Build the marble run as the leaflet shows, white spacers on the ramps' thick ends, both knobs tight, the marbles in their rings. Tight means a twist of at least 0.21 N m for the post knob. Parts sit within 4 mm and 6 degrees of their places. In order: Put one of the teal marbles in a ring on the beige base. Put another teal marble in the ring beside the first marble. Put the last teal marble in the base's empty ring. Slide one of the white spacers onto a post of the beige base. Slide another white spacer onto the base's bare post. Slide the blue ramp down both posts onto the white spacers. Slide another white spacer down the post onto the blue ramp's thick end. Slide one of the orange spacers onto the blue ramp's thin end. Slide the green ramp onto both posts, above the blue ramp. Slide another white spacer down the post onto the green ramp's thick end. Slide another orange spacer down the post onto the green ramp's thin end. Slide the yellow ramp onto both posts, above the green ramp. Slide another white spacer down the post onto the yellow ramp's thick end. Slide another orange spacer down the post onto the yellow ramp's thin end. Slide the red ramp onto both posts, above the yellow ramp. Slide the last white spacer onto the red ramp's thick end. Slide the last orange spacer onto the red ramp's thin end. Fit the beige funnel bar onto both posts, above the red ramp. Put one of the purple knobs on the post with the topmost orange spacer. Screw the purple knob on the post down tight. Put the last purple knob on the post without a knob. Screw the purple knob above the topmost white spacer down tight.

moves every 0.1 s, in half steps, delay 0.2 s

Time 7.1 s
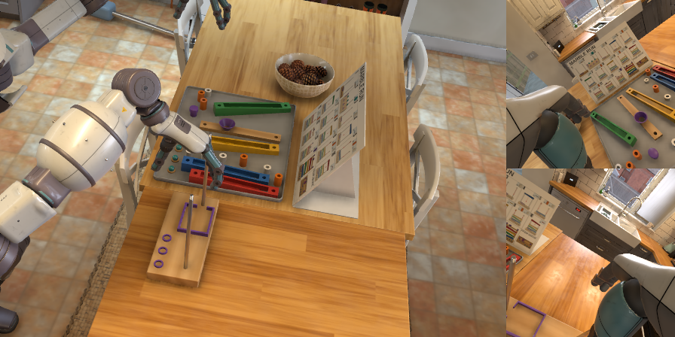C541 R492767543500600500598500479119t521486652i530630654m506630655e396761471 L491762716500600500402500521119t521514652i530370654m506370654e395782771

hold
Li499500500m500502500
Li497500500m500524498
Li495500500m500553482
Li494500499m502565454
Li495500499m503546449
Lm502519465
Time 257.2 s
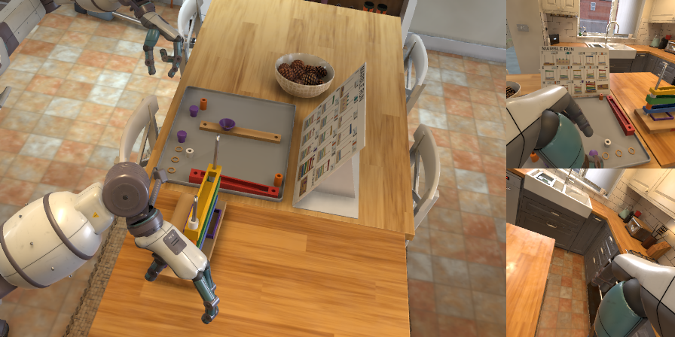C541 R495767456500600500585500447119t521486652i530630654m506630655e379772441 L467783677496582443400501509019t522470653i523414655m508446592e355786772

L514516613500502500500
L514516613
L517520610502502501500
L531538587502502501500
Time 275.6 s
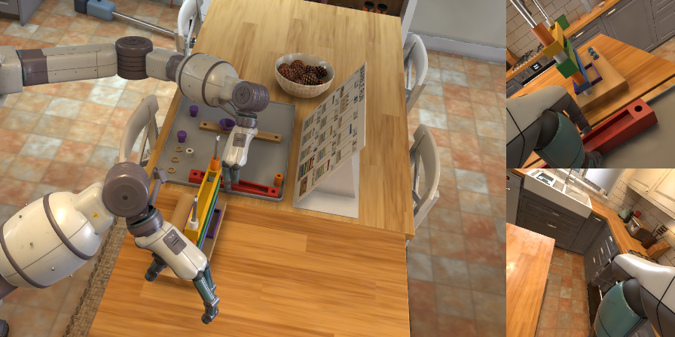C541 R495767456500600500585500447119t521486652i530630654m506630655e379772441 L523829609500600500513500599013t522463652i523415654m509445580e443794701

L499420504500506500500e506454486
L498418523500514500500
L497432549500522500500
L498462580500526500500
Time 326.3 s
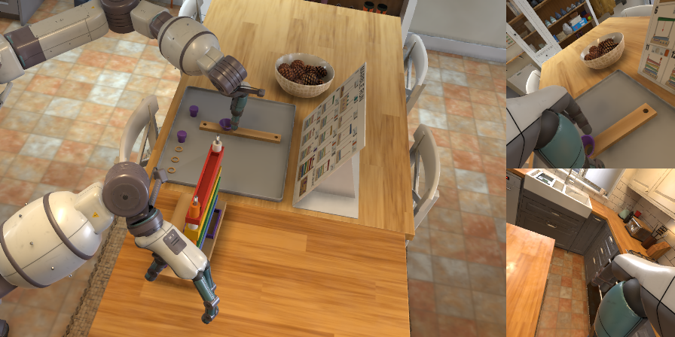C541 R495767456500600500585500447119t521486652i530630654m506630655e378772441 L527818670501600498483499401029t522476654i522408655m509446593e432761715

hold
hold
L500498500
L500500500502498499500
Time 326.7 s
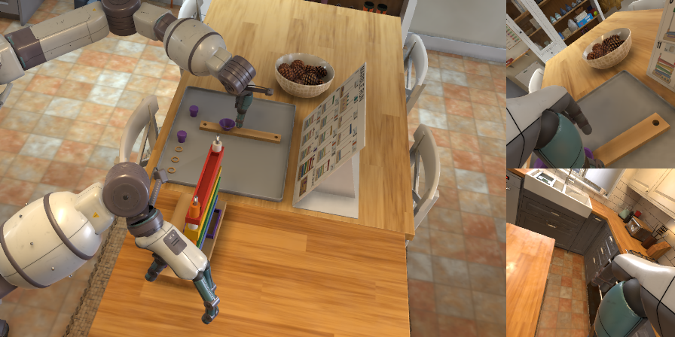C541 R495767456500600500585500447119t521486652i530630654m506630655e378772441 L529819674500600499486499401029t522476654i522408655m509446593e433762714

hold
L502500499500500500500
hold
L500500500
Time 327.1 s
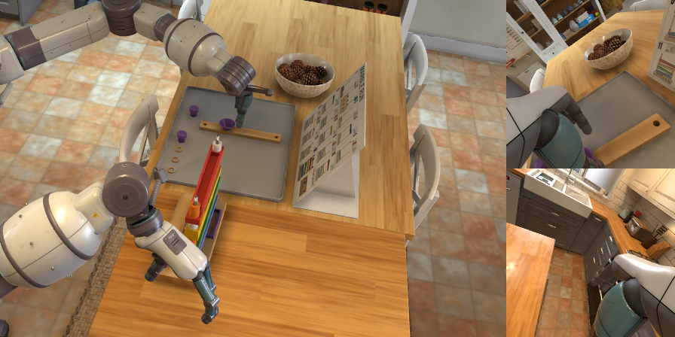C541 R495767456500600500585500447119t521486652i530630654m506630655e378772441 L530819674500600500486500401029t522476654i522408655m509446593e433762714

L498510501
L496528501
L496540501
L498542501
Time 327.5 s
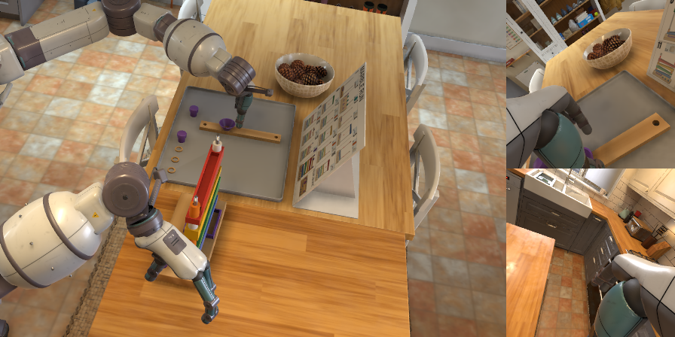C541 R495767456500600500585500447119t521486652i530630654m506630655e378772441 L529821674500600500486500401029t522476654i522408655m509446593e433763714

L498536501
L498530501e504508499
L500526500
L500524500
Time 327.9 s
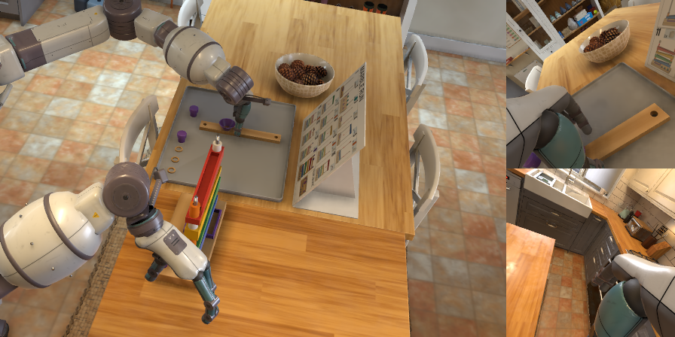C541 R495767456500600500585500447119t521486652i530630654m506630655e378772441 L529829674500600500486500401029t522476654i522408655m509446593e433767715

L500518500
hold
L500506500
hold
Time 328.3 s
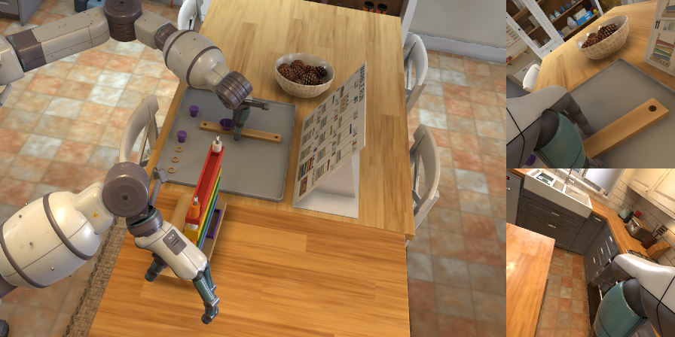C541 R495767456500600500585500447119t521486652i530630654m506630655e378772441 L529832674500600500486500401029t522476654i522408655m509446593e434768715

hold
L500504500
Lt499500499
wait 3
Lt500499501i500503500
Lt501496501i501506500
hold
Lt501494500i501507500
Lt500494500i500506500
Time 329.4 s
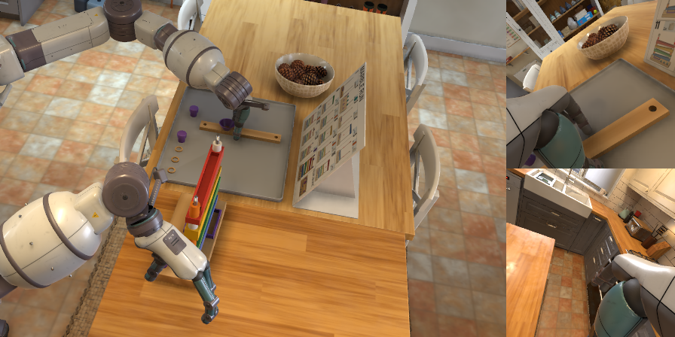C541 R495767456500600500585500447119t521486652i530630654m506630655e378772441 L529832674500600500486500401027t521475654i522410655m509446593e434768715

Lt500494500i501507500
Lt500495500i501508500
Lt500499499i501509499
Li501510499
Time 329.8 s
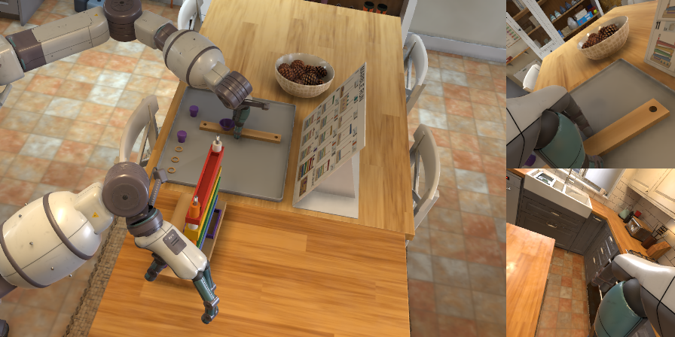C541 R495767456500600500585500447119t521486652i530630654m506630655e378772441 L529832674500600500486500401018t521468654i523414656m509446593e434768715

Lt500498500i501506499
Lt500493499i501509498m500500499
Lt501488498i502513497m500501496
Lt501487497i502516496
Lm500500496
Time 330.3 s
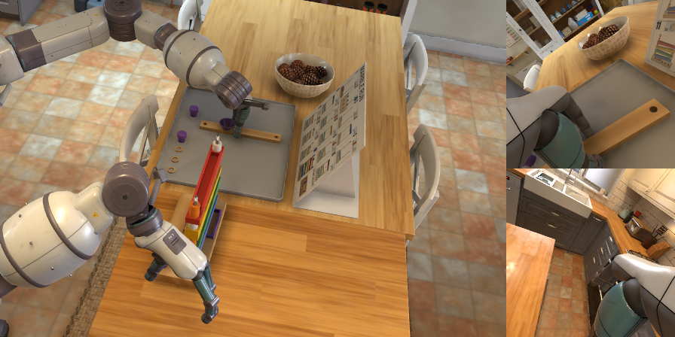C541 R495767456500600500585500447119t521486652i530630654m506630655e378772441 L529832674500600501486501401016t521467653i523417656m509446592e434768715

Lm500500496
Lm500500496
Lm500500496
L501500498
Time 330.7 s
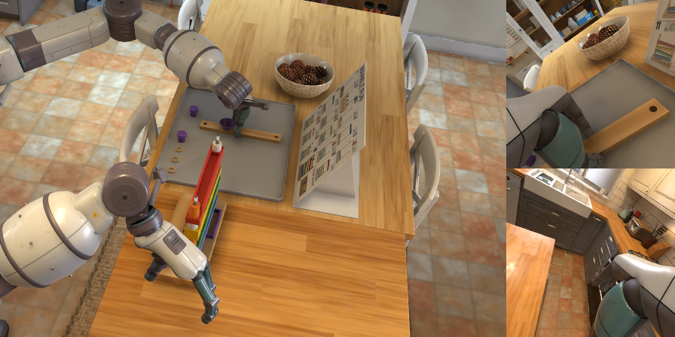C541 R495767456500600500585500447119t521486652i530630654m506630655e378772441 L529832674500600501486501401014t522466653i523417656m509446586e434768715

L501482498m500500496
L501456498
L500432500m500499497e495466495
L498418501500504500500e489460499
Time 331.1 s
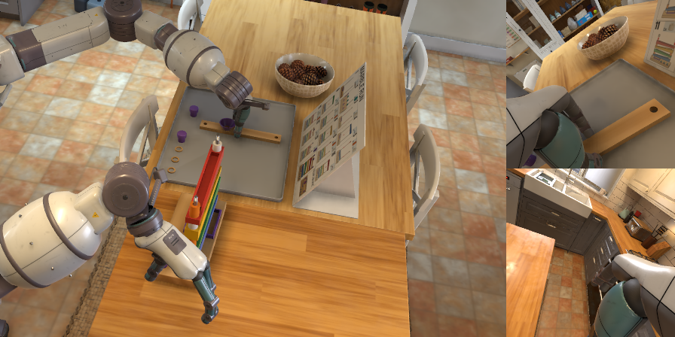C541 R495767456500600500585500447119t521486652i530630654m506630655e378772441 L529830674500600500486500401014t521467653i523418656m509446582e433767715

L498404501500514500500e485456504
L500394500500522500500m500499498e479452508
L500390500500526500500e477450509
L500388500500526500500e477450507
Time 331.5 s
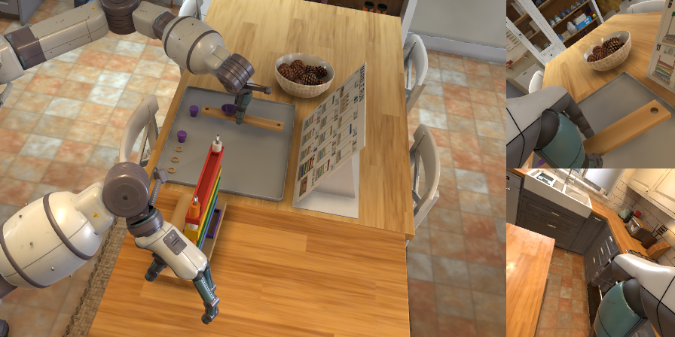C541 R495767456500600500585500447119t521486652i530630654m506630655e378772441 L529812674500600500480500402015t521467653i523418656m509445580e430758716

L500386500500526500500e476450505
L500386500500528500500e478458504
L502386499499528498500e478456502
L502388499499528498500e479458500
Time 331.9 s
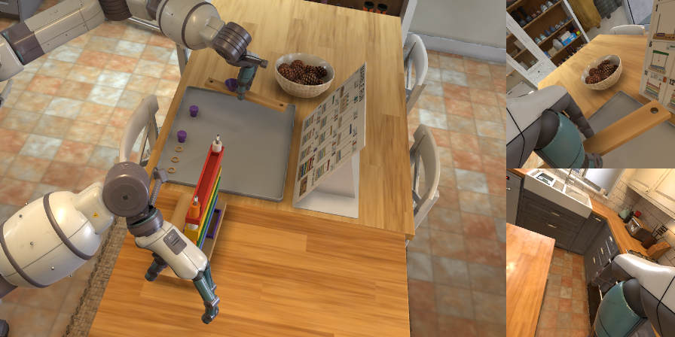C541 R495767456500600500585500447119t521486652i530630654m506630655e378772441 L529789674500600500462500408015t521467653i523418656m509444578e426748717

L500386500500526500500e480458495
L499388496500526500500e483460490
L498394484500530500500e486460487
L494408464499532498500e488466487
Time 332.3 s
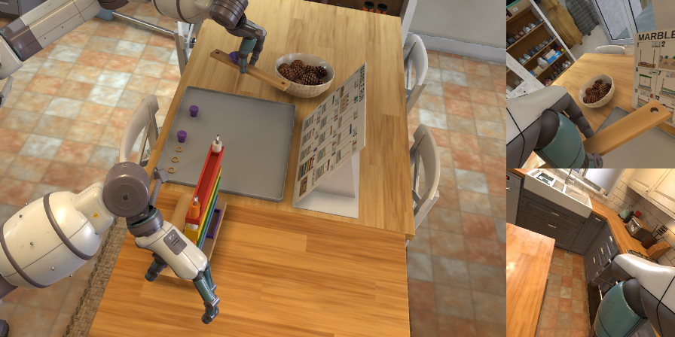C541 R495767456500600500585500447119t521486652i530630654m506630655e379772441 L529766674500600500445500417015t521467653i523418656m509444578e422739715

L487442433499530498500e497476482
L481480406500528500500e506486477
L481502389500528500500e513492473
L480504387500528500500e513494473
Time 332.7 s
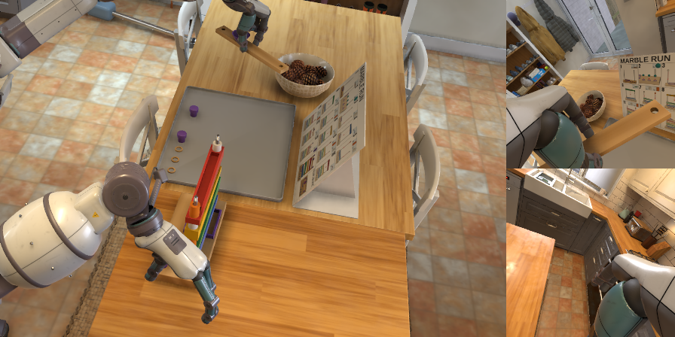C541 R495767456500600500585500447119t521486652i530630654m506630655e378772441 L527750664500600500428500431015t521467653i523418656m509444578e421734711

L478504388500528500500e515496471
L479502390499528498500e515494466
L479504390498526501500e517496464
L479502390498526501500e518498462
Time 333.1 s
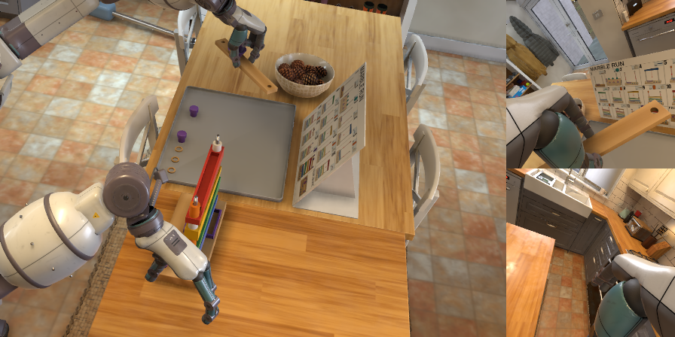C541 R495767456500600500585500447119t521486652i530630654m506630655e379772441 L523751641500600501416501446015t521467653i523418656m509444578e424732705

L478504388498528501500e518496460
L479506390498528501500e517496458
L479504390498528501500e518496453
L479504392498526501500e519498451
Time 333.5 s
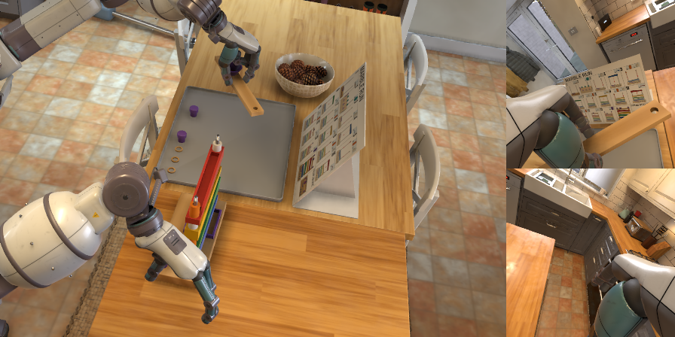C541 R495767456500600500585500447119t521486652i530630654m506630655e379772441 L518752618500600501407501464015t521467653i523418656m509444578e428731696

L479504390498526501500e519500449
L479502390499528498500e522504446
L479504390499528498500e531522441
L479504390498528501500e532528439
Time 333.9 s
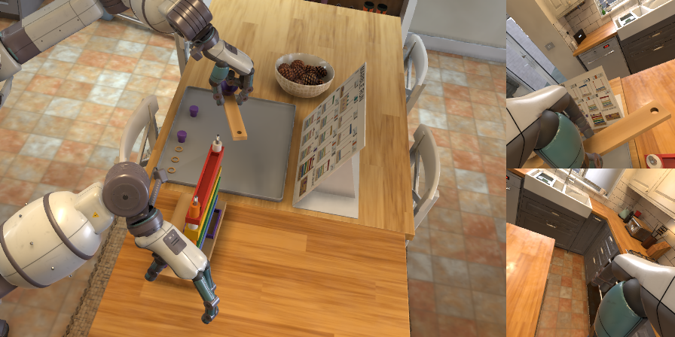C541 R495767456500600500585500447119t521486652i530630654m506630655e378772441 L514753595500600500402500482015t521467653i523418656m509444578e432731685

L481506391498526501500e525518435
L481504391498526501500e517508435
L479502398498526499500e511500438
L480502408499524498500
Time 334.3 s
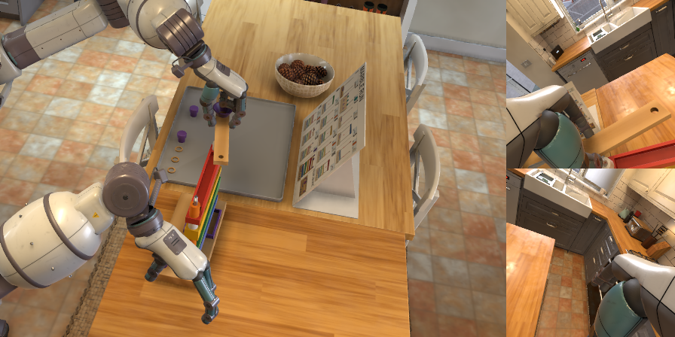C541 R495767456500600500585500447119t521486652i530630654m506630655e379772441 L510754573500600500400500502015t521467653i523418656m509444578e437735672

L486502431499518498500
L491502453498512501500
L498500478
hold
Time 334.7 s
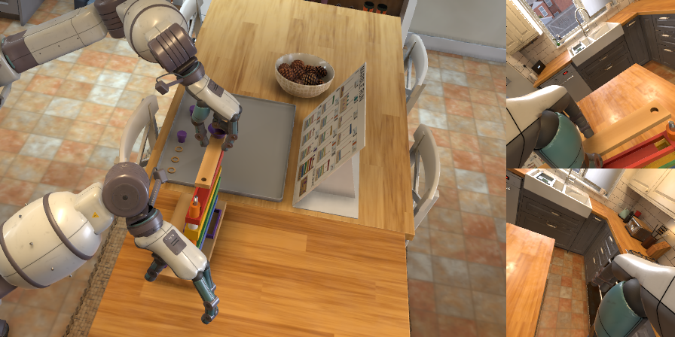C541 R495767456500600500585500447119t521486652i530630654m506630655e378772441 L507754555501600501401501517015t521467653i523418656m509444578e439735662

hold
hold
L498500501
hold
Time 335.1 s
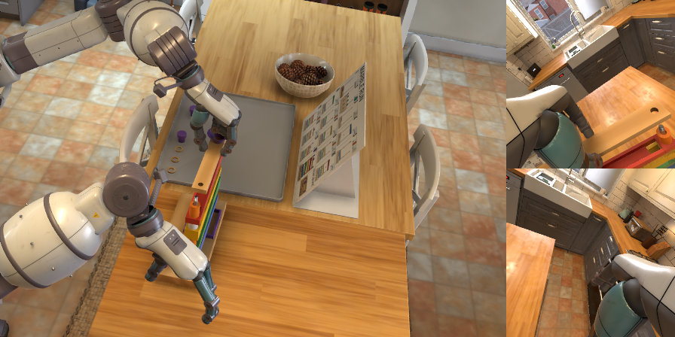C541 R495767456500600500585500447119t521486652i530630654m506630655e379772441 L506754554500600500402501518015t521467653i523418656m509444578e439736661

L500500500
hold
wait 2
L493512504499500502500
L487524506499498504500
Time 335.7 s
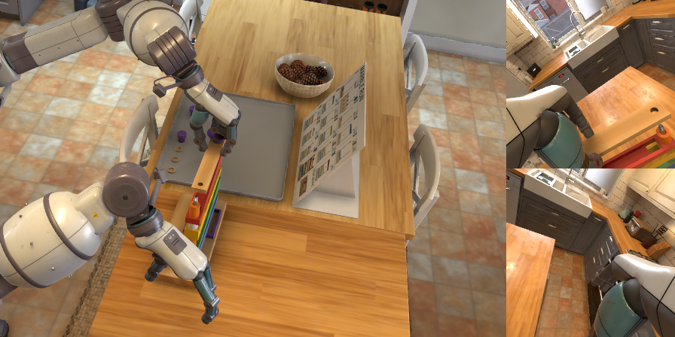C541 R495767456500600500585500447119t521486652i530630654m506630655e379772441 L506754554500600500402501518015t521467653i523418656m509444578e439736661

L490530507
L492526502
L498524501498500501500t502487497
L498522499e502506508
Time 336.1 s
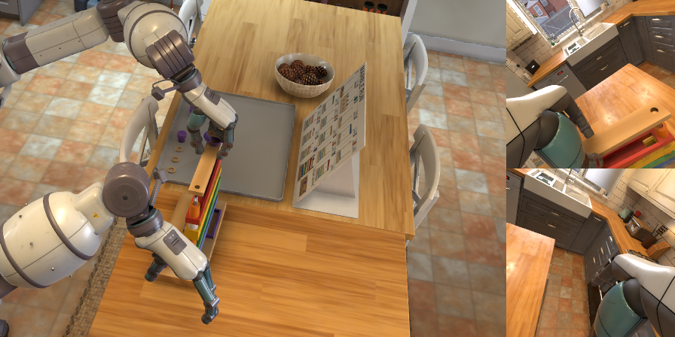C541 R495767456500600500585500447119t521486652i530630654m506630655e379772441 L504759555499600499401499517015t521467653i523418656m509444578e440738664

L500520500
L500518500
L500518500
L500518500
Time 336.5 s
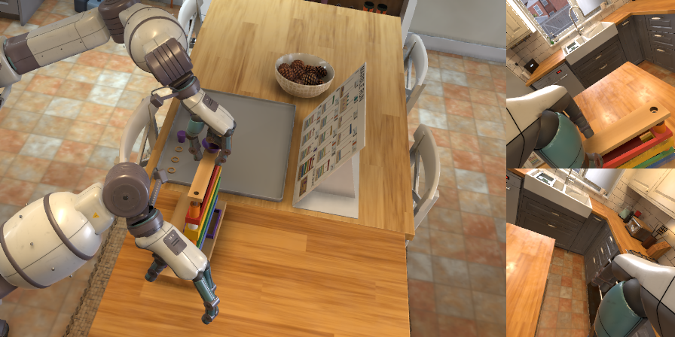C541 R495767456500600500585500447119t521486652i530630654m506630655e379772441 L504763555499600498401499517015t522467653i523418656m509444578e441740666

hold
hold
hold
hold
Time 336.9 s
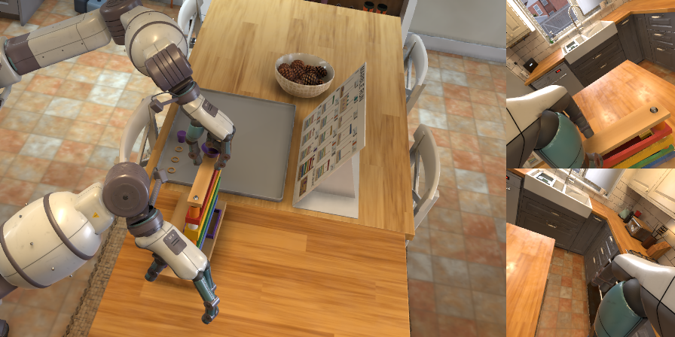C541 R495767456500600500585500447119t521486652i530630654m506630655e379772441 L504766555499600498401499517015t522467653i523418656m509444578e441741666

L500500500
hold
hold
L500504500
L500508500
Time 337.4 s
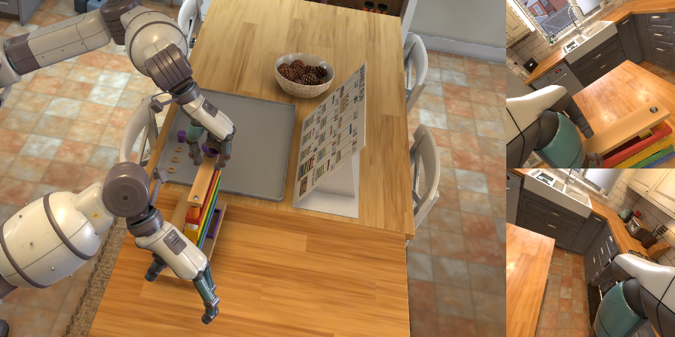C541 R495767456500600500585500447119t521486652i530630654m506630655e379772441 L504766555499600498401499517015t522467653i523418656m509444578e441741666

L500508500
hold
hold
hold
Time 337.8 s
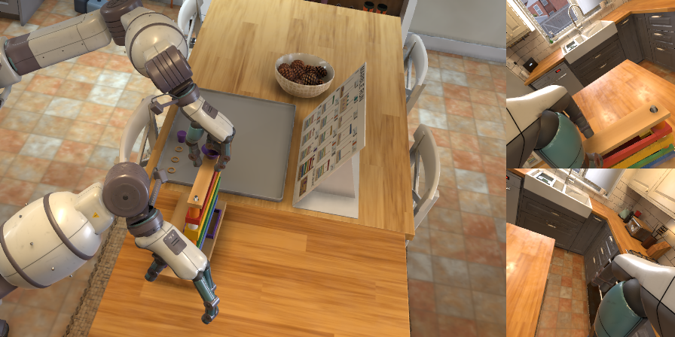C541 R495767456500600500585500447119t521486652i530630654m506630655e379772441 L504767555499600498401499517015t522467653i523418656m509444578e442742666

Lt501494499i501507499
Lt500499500i500501500
Lt500501500i500499500
hold
Lt500501500i500499500
Lt500501500
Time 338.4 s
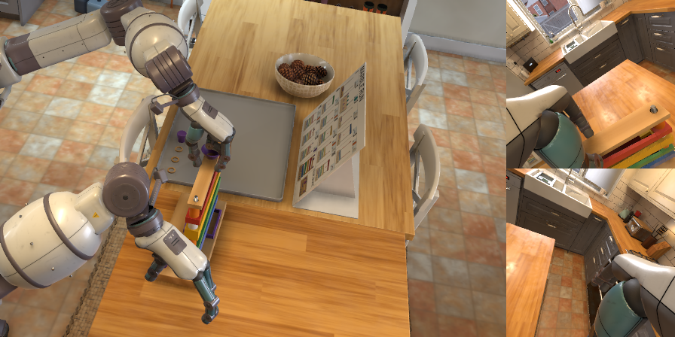C541 R495767456500600500585500447119t521486652i530630654m506630655e379772441 L504767555499600498401499517018t522468654i523417656m509444578e442742666

Lt500505500i499495499m500500501
Lt500507500i499493499m500501506
Lt500504500i500495499m500501507
Lt500501500m500500507
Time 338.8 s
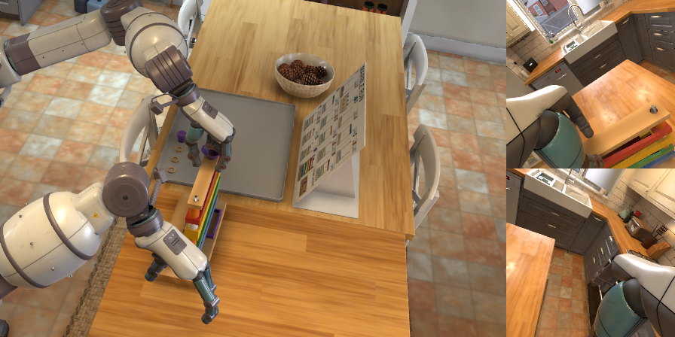C541 R495767456500600500585500447119t521486652i530630654m506630655e379772441 L504767555499600498401499517024t522473653i522412655m509445580e442742666

Lt500499500m500500507
Li500501500m500500507
L500488500
L500466500
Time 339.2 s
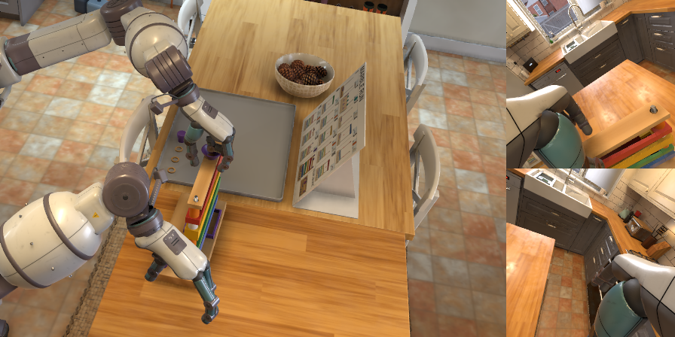C541 R495767456500600500585500447119t521486652i530630654m506630655e379772441 L504767555499600498401499517026t522474653i522410655m509445589e442742666

L492442502m500500501e487468489
L478430504500498500500e481458493
L453428511500494500500e476454505
L429436522500490500500
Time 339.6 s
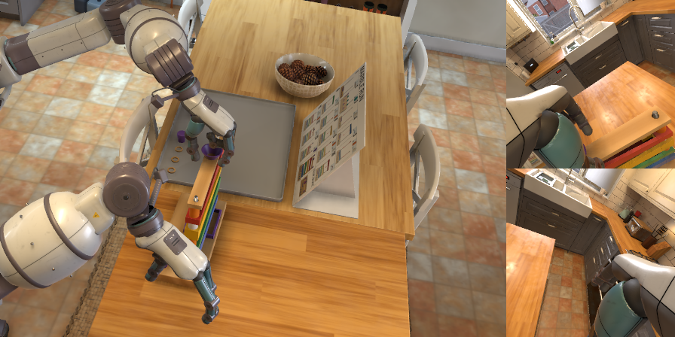C541 R496767456500600500585500447119t521486652i530630654m506630655e379772441 L503759555498600498401499517025t522474653i522411655m509445592e439736665

L430466545502486499500
L451506570502486499500
L476540590501486502500e489512586
L491554600501488502500e489520593
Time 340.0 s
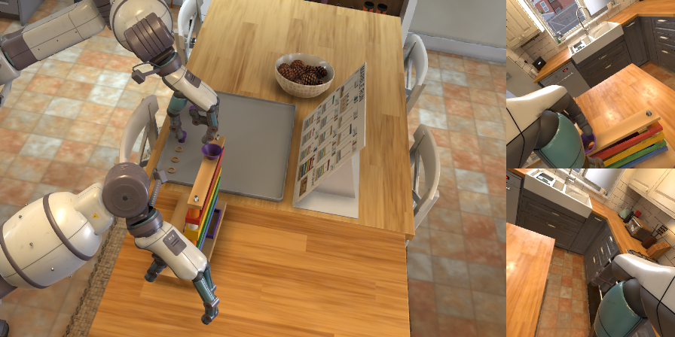C541 R495767456500600500585500447119t521486652i530630654m506630655e378772441 L490749561500600498400500509025t522473653i522411655m509445592e435731673

L496558601501488502500
L495560597501488502500
L492560596502488501500
L494558595502488501500e478530583
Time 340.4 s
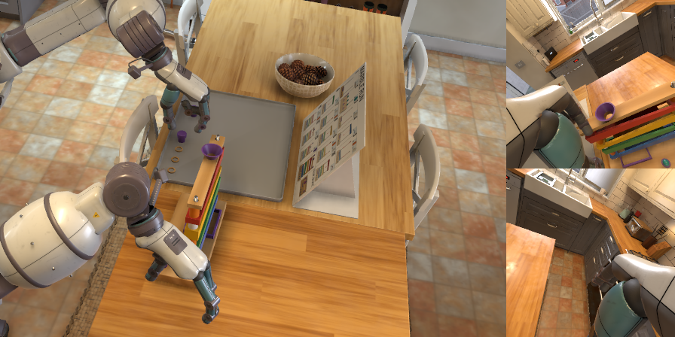C541 R495767456500600500585500447119t521486652i530630654m506630655e378772441 L488760581500600498400500500025t522473653i522411655m509445593e433737693

L494558595502488501500e474528582
L495558597501488502500e473534581
L495556597501488502500e471536579
L495558597502488501500e468536576
